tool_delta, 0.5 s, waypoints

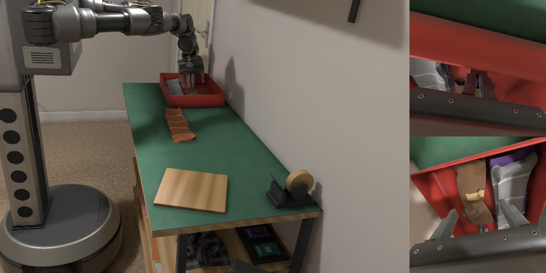R -13 506 1596, 19 96 22, -94 24 -24, 85. L -26 589 1791, 10 92 -38, 97 0 24, 9. Base. Camera 608, 4 44 90, 100 -8 0

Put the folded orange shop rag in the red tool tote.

R500500500 L479500509500500500501 B500500500
